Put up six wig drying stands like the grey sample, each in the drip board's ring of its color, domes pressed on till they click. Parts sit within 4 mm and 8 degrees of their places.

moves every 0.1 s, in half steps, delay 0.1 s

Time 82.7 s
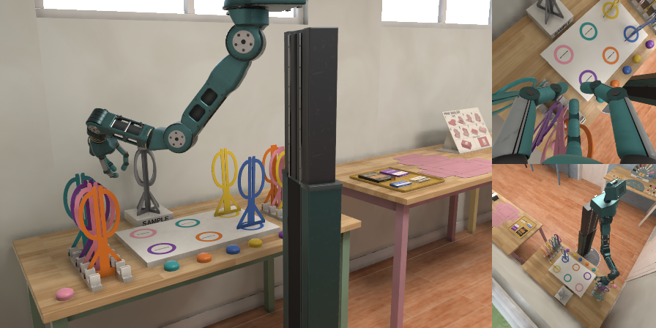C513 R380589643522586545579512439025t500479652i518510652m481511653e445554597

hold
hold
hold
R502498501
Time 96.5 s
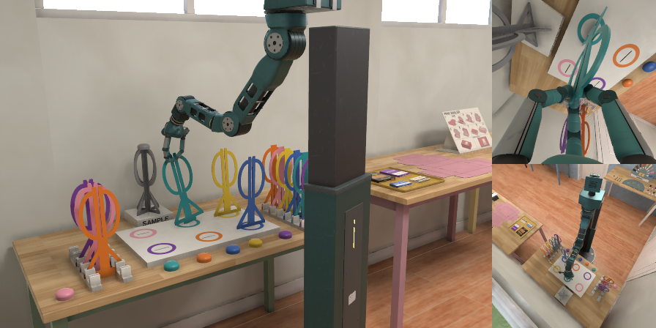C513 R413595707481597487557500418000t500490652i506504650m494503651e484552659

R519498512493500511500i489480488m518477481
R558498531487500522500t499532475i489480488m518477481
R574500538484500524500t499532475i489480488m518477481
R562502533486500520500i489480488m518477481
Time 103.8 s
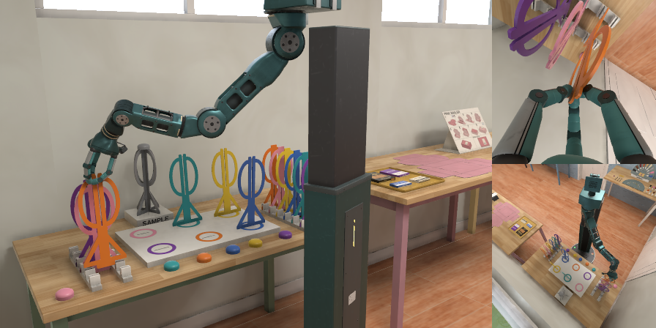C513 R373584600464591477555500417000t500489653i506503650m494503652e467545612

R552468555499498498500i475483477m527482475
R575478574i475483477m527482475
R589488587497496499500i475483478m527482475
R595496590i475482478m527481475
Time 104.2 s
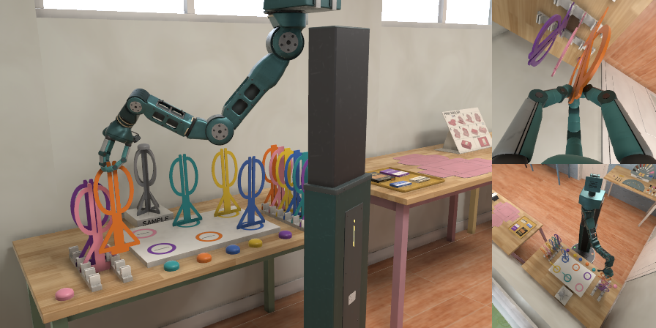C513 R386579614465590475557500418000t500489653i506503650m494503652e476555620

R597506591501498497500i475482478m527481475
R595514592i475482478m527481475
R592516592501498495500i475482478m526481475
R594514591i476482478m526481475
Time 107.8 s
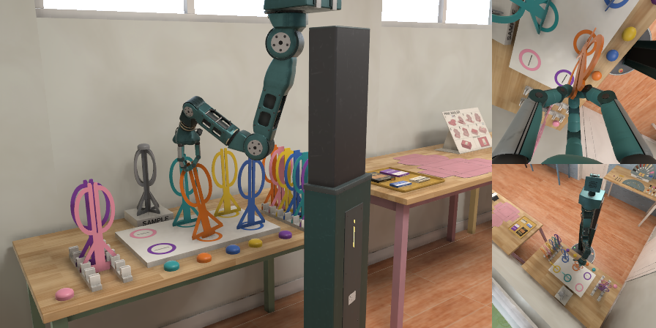C513 R439594667495600500557503418000t500489653i505503650m495503651e506569632

R574498538484500524500
R565498531487500522500
R540504513494500513500
R519512496501500506500
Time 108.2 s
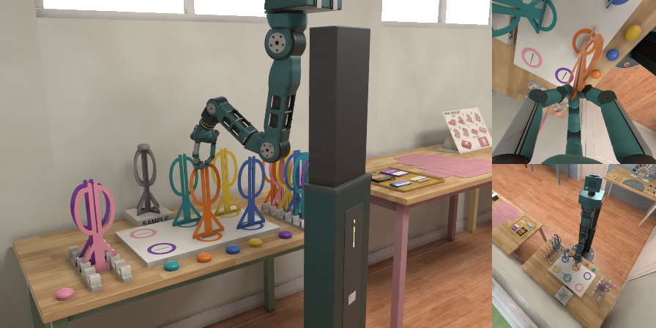C513 R451594672481598492556504417000t500489653i505503650m495503651e519571630

R508514486507500503500
R508510486507500503500
R507504491
hold
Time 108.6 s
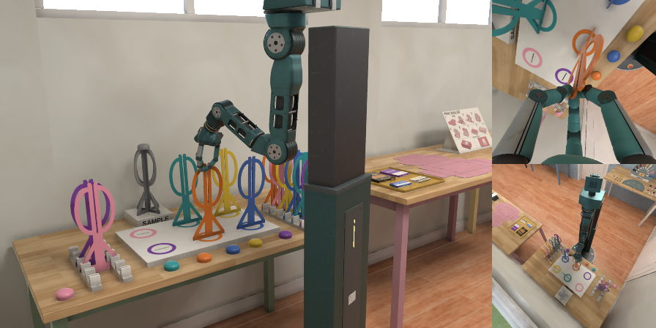C513 R453596670479598495556508418000t500489653i505503650m495503651e524571627

hold
hold
R501502497t500523486i479488483m523487481
R502500496t500508496i492495495m508495495
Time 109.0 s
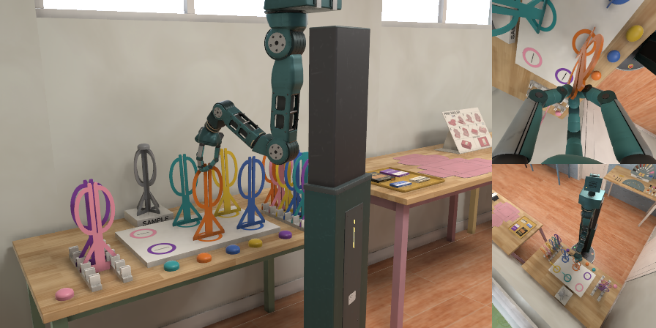C513 R453596670479598495556508418000t500489653i505503650m495503651e524571627

Rt500499500i501500500m499500500
Rt500499500
Rt500499500i501501500m499501500
Rt500499499i501501499m499501499
Rt500496499i505503500m494503500
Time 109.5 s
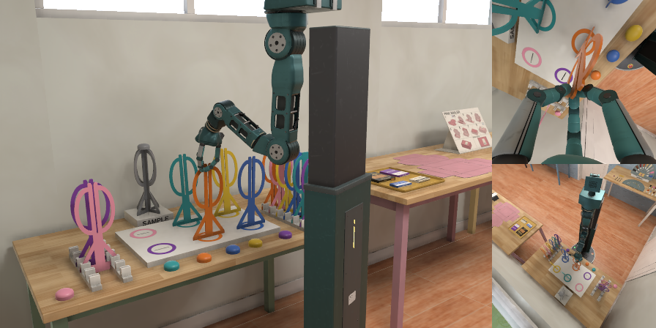C513 R453596670479598495556508418005t500485654i507504650m492504652e524571627

Rt500492499i511506502m491505501
Ri510506502m492505501
Rt500497500i506503502
Rt500501500m497502500
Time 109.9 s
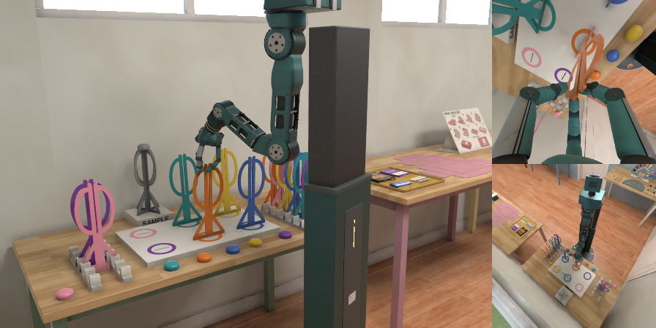C513 R453596670479598495556508418023t500478652i517510652m484509652e524571627

R502492499
R505472501
R504458500
R495454491498500501500
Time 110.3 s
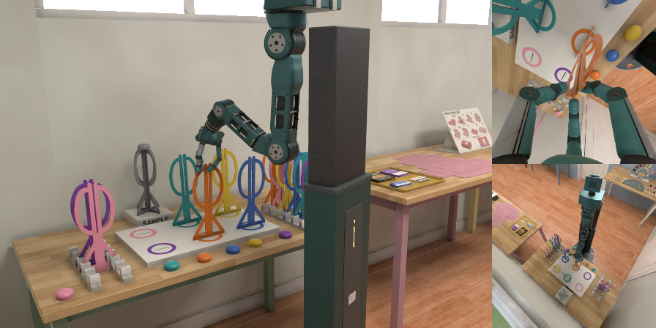C513 R454592670479598495556508418025t500479652i518510653m482510652e523571628

R476462479495498503500
R451476464491498505500
R425492452490498506500
R405500443489498509500
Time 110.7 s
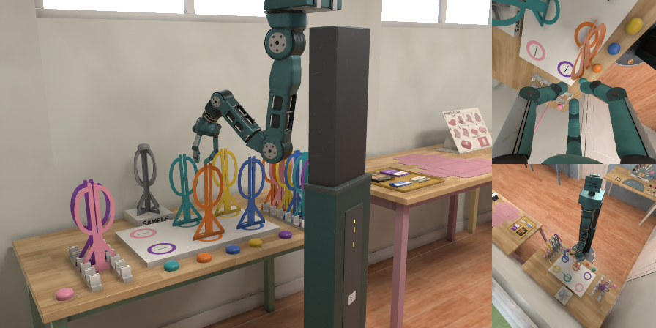C513 R447586664477597491557506418025t500480652i518510653m482510652e516570630

R396502439487498510500
R394504435488498512500
R394504435488500512500
R394504435490500511500
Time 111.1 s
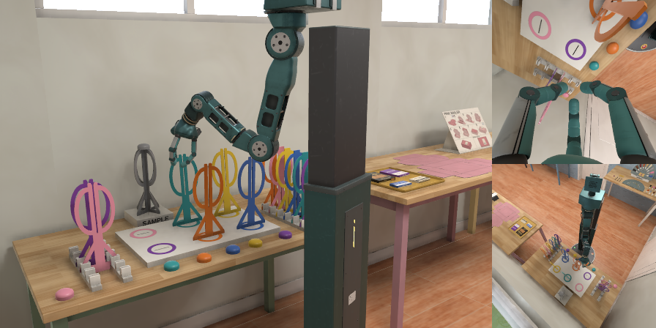C513 R425586651470594483558503418025t500480652i518510653m482510652e504568631

R396502434490500511500
R395502433490500511500
R396500432489500513500
R396500432489502513500
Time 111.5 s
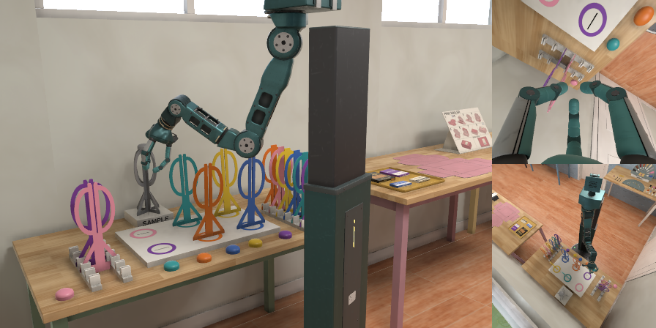C513 R403587637464590477557501418025t500480652i518510653m482510652e491564629

R399502432489502513500
R399500432491502512500
R405502435491502512500
R417506443492502510500
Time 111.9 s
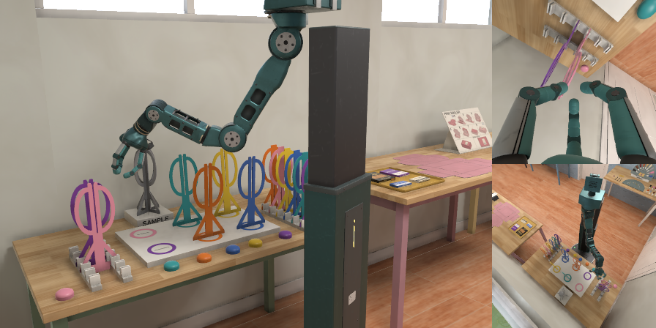C513 R382587623457585471556500417025t500480652i518510653m482510652e479557625

R435510457493502509500
R456512473
R476512487
R490506494499500503500
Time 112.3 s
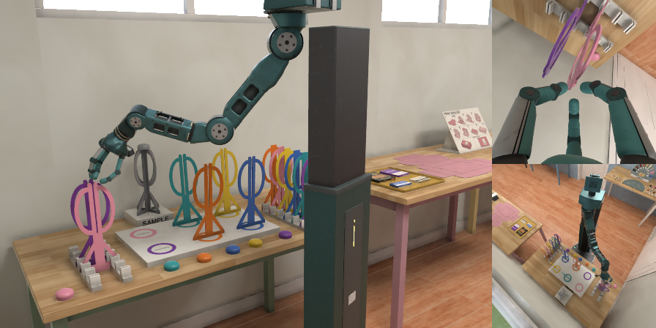C513 R370589614453582468556500417025t500480652i518510653m482510652e472551622

hold
hold
hold
hold
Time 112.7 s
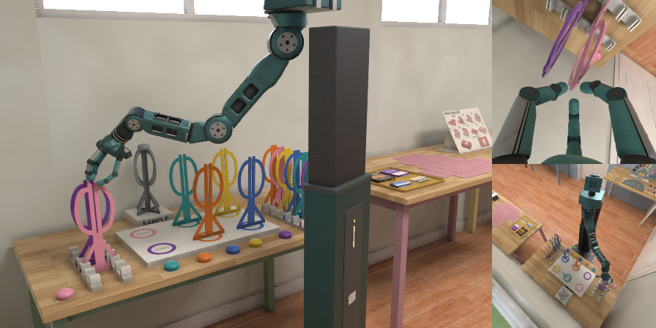C513 R369589614452582468556500417025t500480652i518510653m482510652e472551622

R489520493t500505500i496497500m504498500
R479538485
R477542481t500505500i495497500m504498500
R480532486t500505500i495497500m504498500
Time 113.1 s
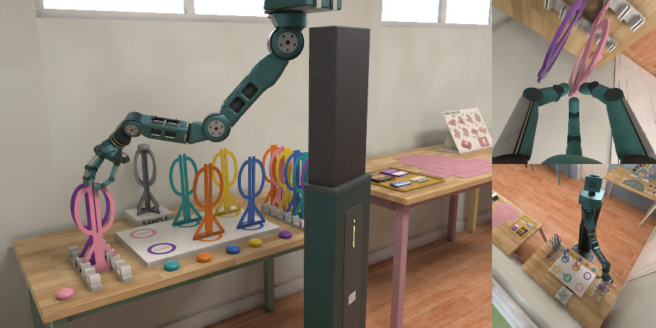C513 R366595612452582468556500417016t500484652i514508653m485508652e469549621

R490518494t500505500i495497500m504498500
R497506499t500505500i495497500m504498500
Rt500500499i499500500m504498500
Rt500499499i500500499m504497500
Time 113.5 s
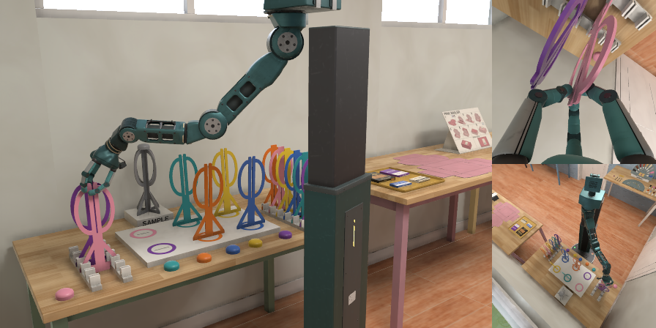C513 R365598611452582468556500417008t500488653i510506654m489506653e468548620

Rt500511495i486492492m511493493
Rt500522489i474485482m522487483
Rt500529482i469482473m529483474
Ri471483474m527484476
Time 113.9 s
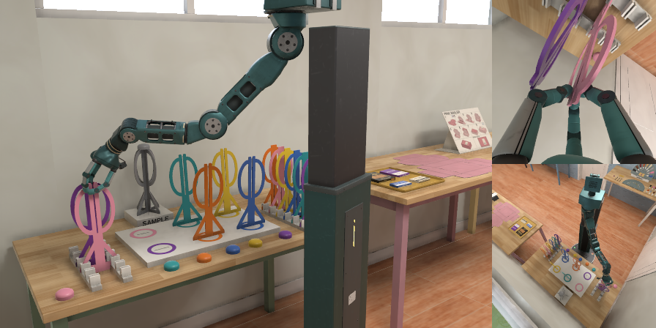C513 R365598611452582468556500417000t500489652i506503651m494503650e468548620

Ri472484475m526485477
hold
R500494500m525485478
R499478498
R499458498
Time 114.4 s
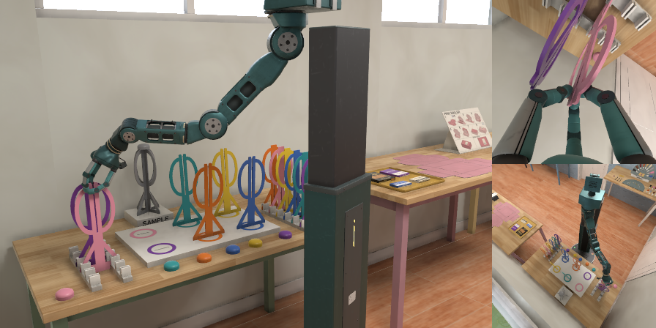C513 R365597611452582468556500417000t500489652i506503651m494504650e468548620

R500442500
R498436501
R484432493498498504500i473483476m525484478
R465430484496496509500t500528481i473483476m524484478
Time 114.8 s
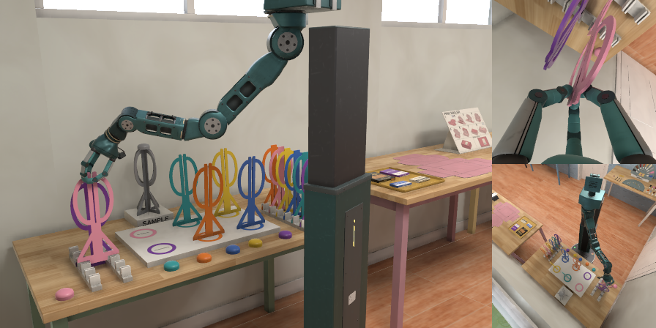C513 R364585611452582468556500417000t500489652i506503651m494503650e466546620

R440424473491494517500i473483476m524484479
R425420468487492522500i473483476m524484479
R423420476488492523500i473483476m524484479
R433426493493492523500i473483476m524484479
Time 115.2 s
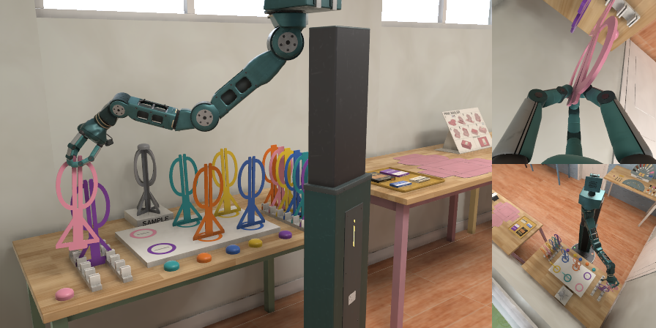C513 R351570605444573460559502420000t500489652i506503651m494503650e458536619

R450444525499494517500i473483476m524484479
R467464554504496511500i473483476m523484479
R493488581509498499500i473483476m523484479
R517510595510498489500i473482476m523483479
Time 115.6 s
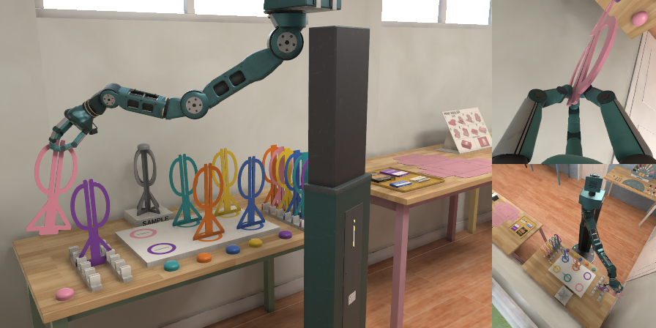C513 R342559611439567458562508422000t500489652i506503651m494504650e453530624

R544528602508500481500i473482476m523483479
R562538603506502478500i474482476m523483479
R569544603505504481500t500529480i474482476m523483479
R565542605503504486500i474482476m522483480
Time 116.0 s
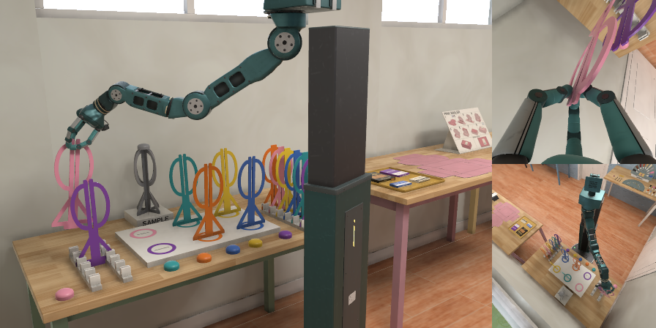C513 R351566632448577462563504422000t500489652i506503651m494503650e458536634

R565546605503504489500i474482476m522483480
R565546605503506489500i474482476m522483480
R569548603504506488500i474482476m522483480
R569546603504506488500i474482476m522483480
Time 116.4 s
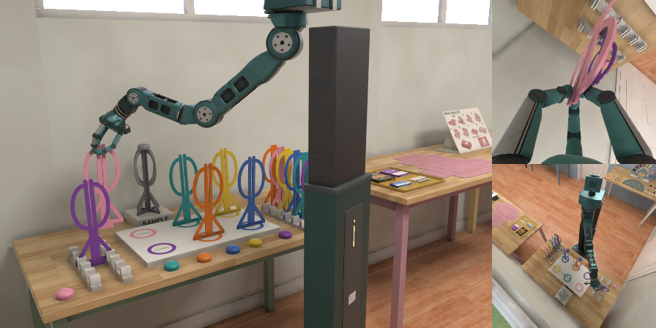C513 R365575654453581466560501420000t500489652i506503651m494504650e466543643

R568544602506504487500i474482477m522483481
R567542600508504486500i474482477m522482481
R561538590511504487500i474482477m521482481
R551534577511504487500i474482477m521482481
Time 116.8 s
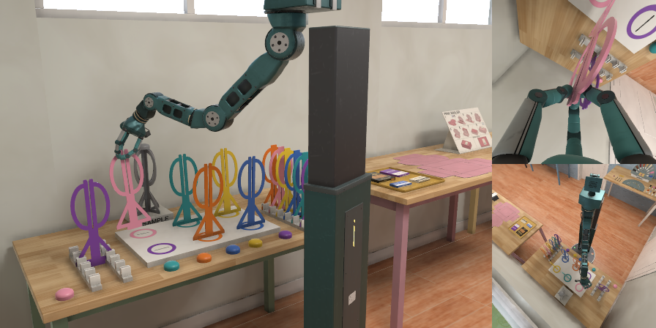C513 R379584675460587471557500418000t500489652i506503651m494503650e472547651

R535528554509504488500i474482477m521482481
R521522534507502491500t500529479i474482477m521482481
R509514515504502495500i475482477m521482481
Ri475482477m521482481
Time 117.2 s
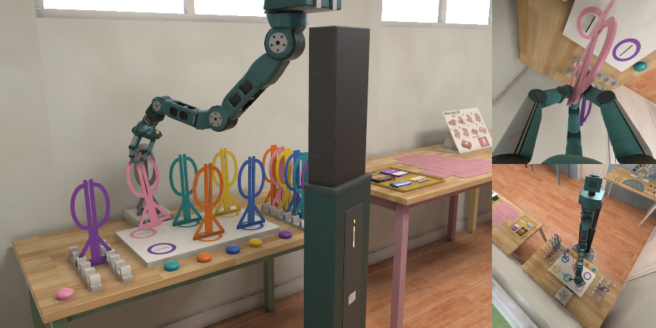C513 R386590685466591477556500417000t500489652i506503651m494504650e473547653

R500498500502500499500i475482477m521482481
Ri475482477m521482481
Ri475482477m521482481
R499502498t500530479i475482477m520482481
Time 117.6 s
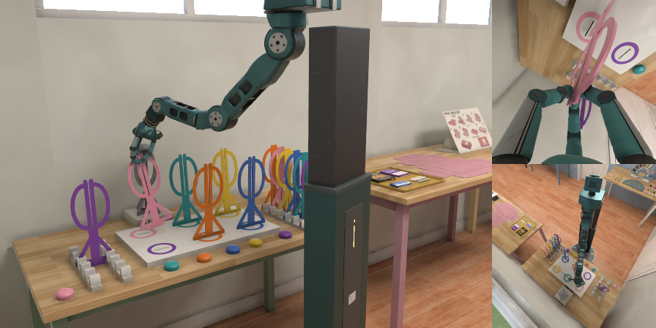C513 R386590686466591478556500417000t500489652i506503651m494504650e473546653

R495514496502500499500i475481478m520482482
R490526492506500499500i475481478m520482482
R484524489i475481478m520482482
R480514486i475481478m520482482
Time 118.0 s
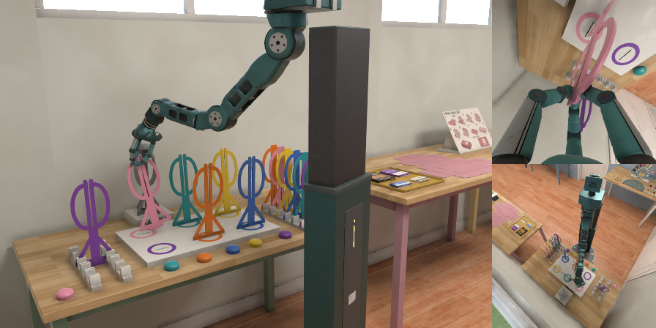C513 R385594685467592480556502417000t500489652i506503651m494504650e472546652

R477504488i475481478m520482482
R474502488i475481477m520482482
R470500488i476481477m520482482
R470500488i476481478m520482482
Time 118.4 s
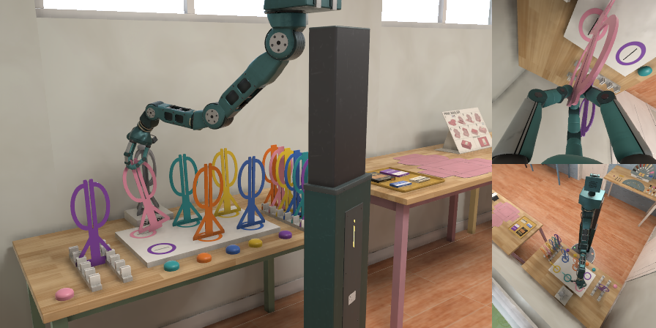C513 R379595682467592480556502417000t500489652i506503651m494504650e468542651

R470500488t499530478i476481478m519482482
R468500486i476481478m519482482
R468500486i476481478m519482483
R476498491499500503500i476481478m519482483
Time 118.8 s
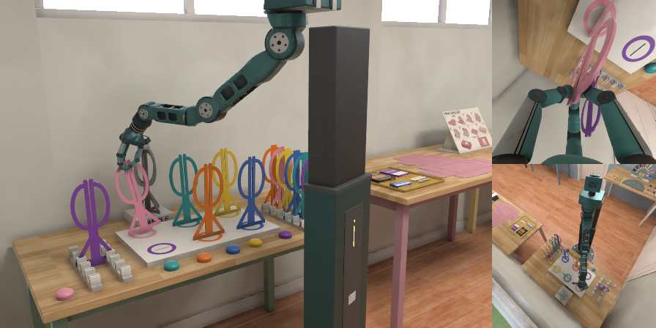C513 R373595679467592480556502417000t500489652i506503651m494504650e462536651

R511498510494500510500i476481478m519482483
R550498529488500519500i476481478m519482483
R570502535486500523500i476481478m519482483
R566500533487500522500i476481479m518482483
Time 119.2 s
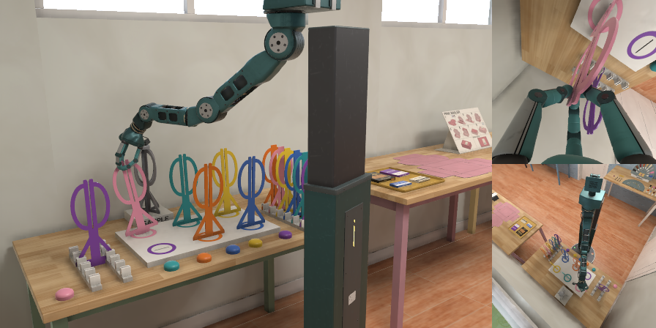C513 R377595682459588475555502417000t500489652i506503651m494504650e472545653

R540506525489500513500i476481478m518482483
R511512519492500502500i476481478m518482483
R490514515493498497500t499531477i477481478m518482483
R487512513495500496500i477481479m518482484
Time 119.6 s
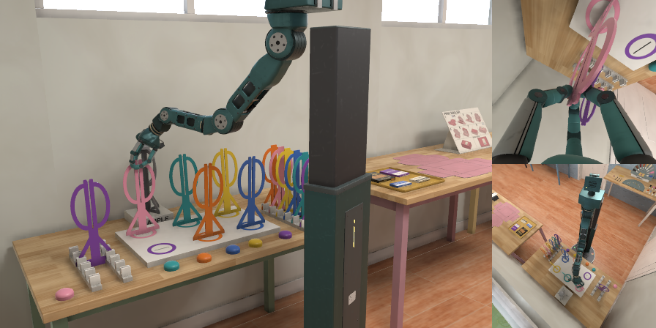C513 R383596687453583469555500417000t500489652i506503651m494504650e476547656

R492506510496500498500i477481479m518482484
Rt499531477i477481479m518482484
Rt499531477i477481479m518481484
Rt499531477i477481479m518481484
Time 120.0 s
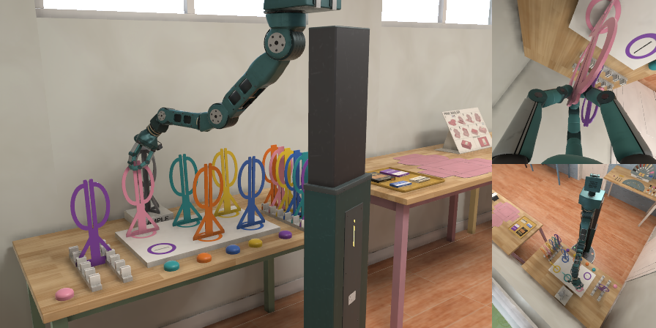C513 R382597688454583467556498417000t500489652i506503651m494504650e474545658

Rt499527482i479485483m516485487
R498502501t500512493i491493494m507493495
R498500504t500499500i500500501m499500500
Rt500499500i501500500
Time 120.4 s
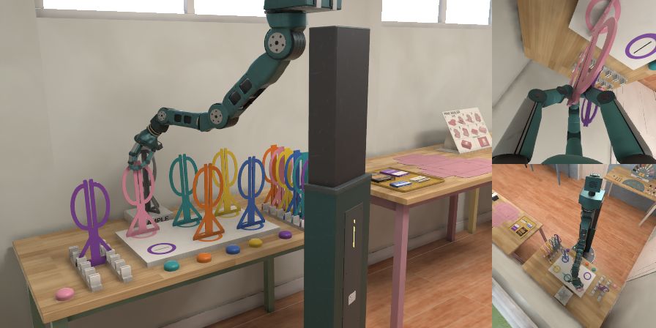C513 R382597688454583467555498417001t500488652i506504651m493504651e474545658

Rt500499500i501501500m499501500
Rt500499499i502501499m498501499
R500500500t500497499i505503500m496502500
Rt500492499i511506500m492505501
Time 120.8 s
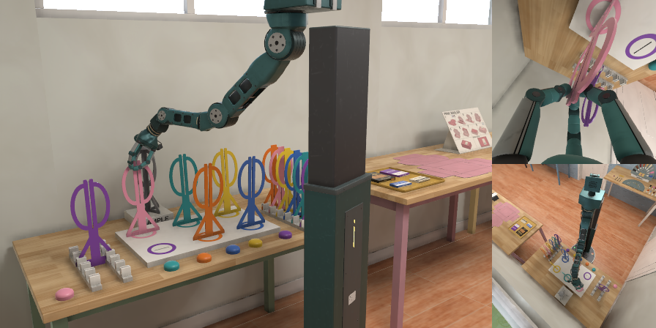C513 R382597689454583467555498417006t500485652i508505651m491505650e474545658

Rt500493500i511506501
Rt500497501i506504501m494503501
R504494502m497502501
R511478507
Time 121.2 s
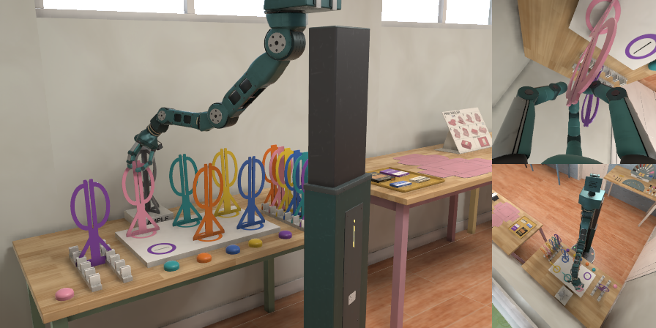C513 R382597689454583467555498417024t500479652i518510652m484510652e474545658

R516464511
R513456506
R502458492
R482466469
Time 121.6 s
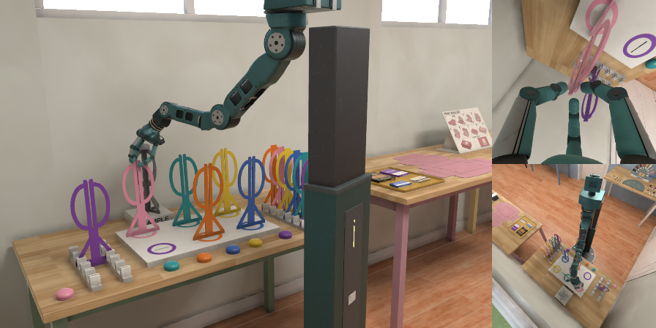C513 R384590690454583468555498417025t500479653i518511652m483510652e476546658

R464478440
R454490411
R454498392
R457500386
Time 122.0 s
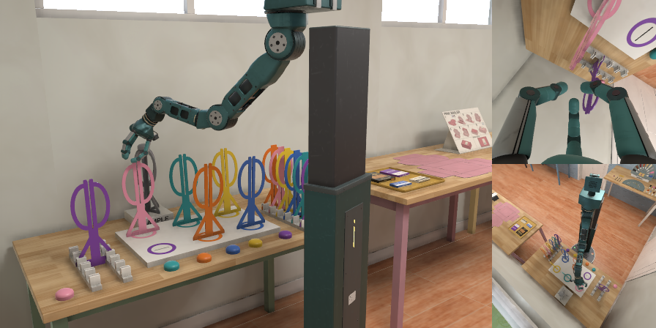C513 R377586676454583467555498417025t500479653i518511652m483510652e472546650

R461500384
R462498385
R464500384
R465500383501500502500
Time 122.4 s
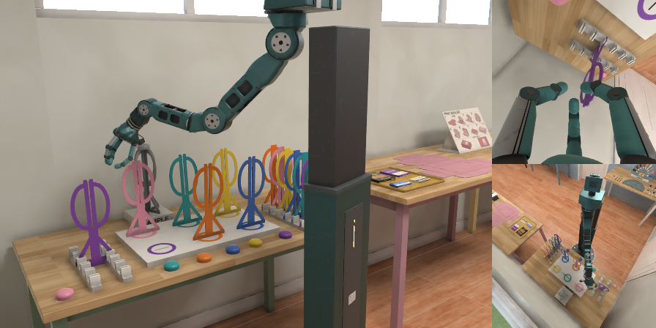C513 R369586653454583468555498417025t500479653i518511652m483510652e468546639

R470502387
R477508402500500504500
R484512423
R491518450
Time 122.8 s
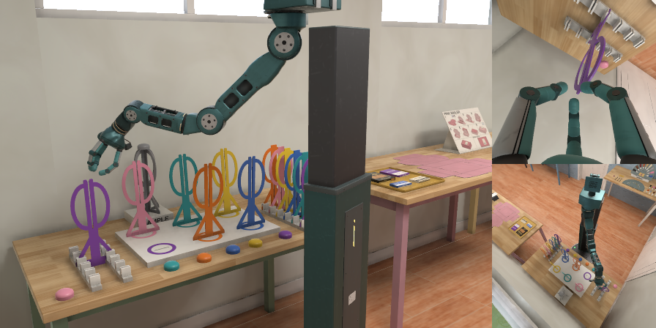C513 R363587631453582468555500417025t500479653i518511652m483510652e466546629

R493514472
hold
R498502497
hold
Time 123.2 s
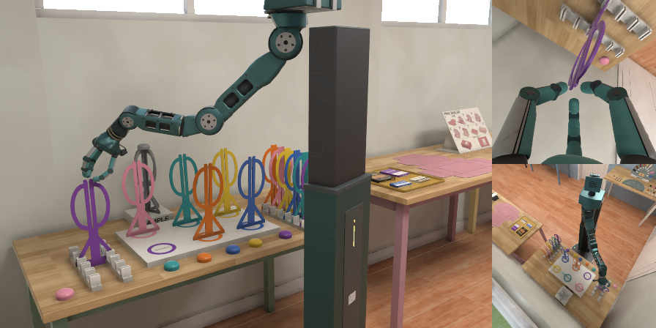C513 R362589625452582468555500417025t500479653i518511652m483510652e465545627

hold
hold
R489520493t500502500i499499500m501499500
R478538487t500506500i496498500m504498500
R475542485
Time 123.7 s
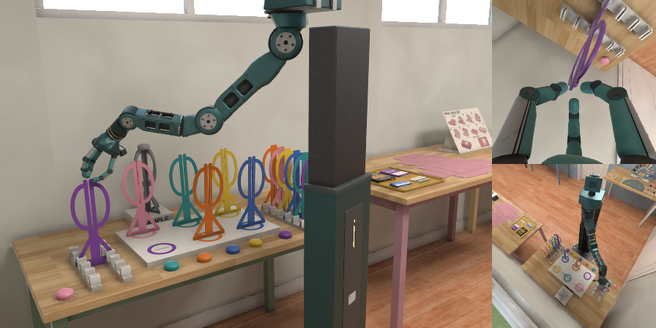C513 R360592624452582468555499417023t500480653i518510652m483510652e463543626

R478532487t500506500i496498500m504498500
R489518493t500505500i496498500m504498500
Rt500505500i496498500m504498500
R503500501501500502500t500506500i496498500m504498500
